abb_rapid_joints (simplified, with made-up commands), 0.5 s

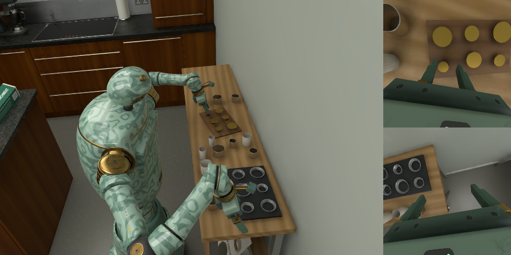R joints 80 62 -55 117 114 -115 -103, 502 -296 184, 38 7 -92, 18 -98 0, 110. L joints 128 116 -123 126 -137 88 -2, 340 505 53, 35 5 -94, 17 -99 1, 46. Torso joints 309. Base. Camera 453 -898 1028, -12 78 -62, 99 10 -6
T_ROB_R: MoveAbsJ [80.4,61.9,-54.7,116.7,114.3,-114.9,-103.3], v10, fine, tool0;
T_ROB_R: g_MoveTo 110.0;
T_ROB_L: MoveAbsJ [128.4,116.0,-122.6,125.9,-136.8,88.5,-2.4], v10, fine, tool0;
T_ROB_L: g_MoveTo 45.6;
Set_torso [309.4];
Set_base [0.0,0.0,0.0];

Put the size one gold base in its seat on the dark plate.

T_ROB_R: MoveAbsJ [80.2,61.9,-54.7,116.7,114.1,-114.8,-103.4], v10, fine, tool0;
T_ROB_L: MoveAbsJ [125.6,116.8,-124.1,124.7,-136.2,83.0,-1.3], v50, fine, tool0;
